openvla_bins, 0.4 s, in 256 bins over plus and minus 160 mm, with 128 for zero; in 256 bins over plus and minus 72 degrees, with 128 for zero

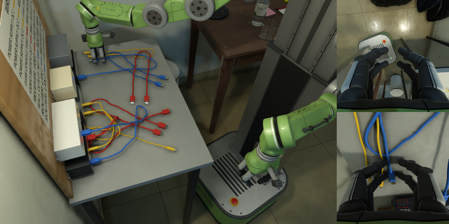R -326 -256 1264, -1 63 78, 18 77 -62, 23, tips 19 -19 147, 18 20 146, -18 19 147, -18 -19 146. L 270 207 849, -1 63 78, -98 15 -13, 20, tips 18 18 147, 18 -18 147, -18 -18 147, -18 18 147. Base. Camera 841, 0 -63 -78

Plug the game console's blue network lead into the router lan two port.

128 128 128 128 128 128 24 128 135 127 128 124 128 128 123 128 128 133 128 128 128 128 128 128 128 40 128 128 128 128 128 128 128 128 128 128 128 128 128 128 128
